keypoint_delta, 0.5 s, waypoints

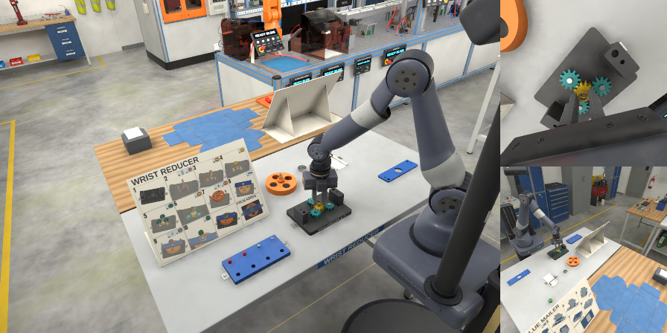R 184 773 896, 1 100 0, 100 -1 1, 20. Base. Camera 834, -4 56 83, 100 8 0

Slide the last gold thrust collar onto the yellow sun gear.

R500513500521500500480500499
